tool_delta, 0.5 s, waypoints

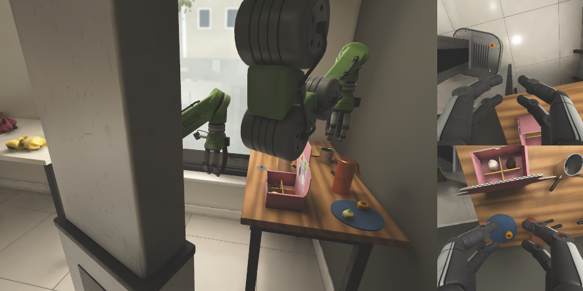R 416 233 750, 0 100 1, 32 -1 95, 38, tips 18 -27 146, 18 27 147, -18 27 147, -18 -27 147. L -1 379 746, 0 100 0, 42 0 91, 23, tips 18 20 146, 18 -20 146, -18 -20 147, -18 20 147. Base. Camera 1308, 1 35 94, 100 -3 0

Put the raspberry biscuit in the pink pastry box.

R380488649500499504501t500500500i500500500m500500500r500500500 L500500500500500500500t500500500i500500500m500500500r500500500 B500500500
